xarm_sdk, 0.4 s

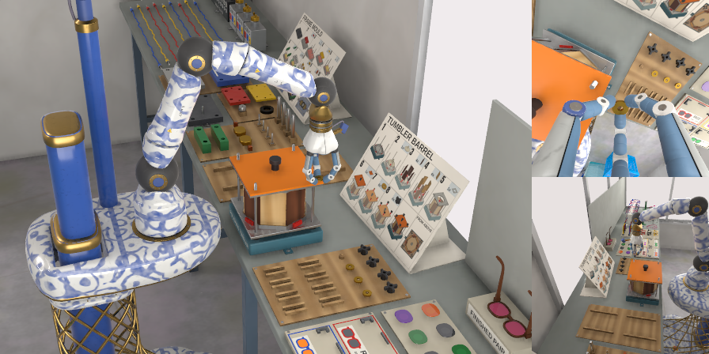R 477 -101 235, 1 -1 -100, -8 -100 1, 18, tips 0 -16 146, 14 8 146, -16 9 146. Base. Camera -224 -1748 1349, 27 80 -53, 95 -32 0
arm.set_servo_cartesian([477.0, -101.0, 235.4, 179.4, -0.7, -4.7])
arm.set_gripper_position(105)
arm.move_thumb(0.0, -16.4, 146.0)
arm.move_index(13.9, 7.6, 146.1)
arm.move_middle(-15.9, 8.9, 146.0)
base.move(0.0, 0.0, 0.0)

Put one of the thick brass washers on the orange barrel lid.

arm.set_servo_cartesian([407.5, -7.8, 260.6, 179.6, -0.1, -4.7])
arm.set_gripper_position(18)
arm.move_thumb(0.0, -9.1, 142.4)
arm.move_index(3.7, 5.2, 141.8)
arm.move_middle(-5.4, 3.4, 140.5)
base.move(0.0, 0.1, 0.0)
